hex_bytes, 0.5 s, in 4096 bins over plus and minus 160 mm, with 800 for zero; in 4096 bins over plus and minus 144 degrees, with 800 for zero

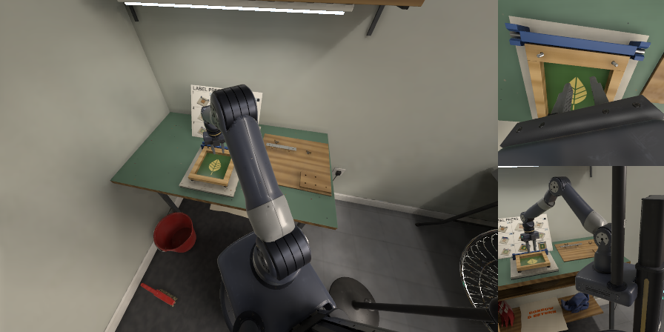R -159 636 601, 0 100 -1, 98 0 19, 36. Base. Camera 729, 0 79 62, 100 0 0

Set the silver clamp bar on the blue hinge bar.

85EDE07FA802805689A3A800800800
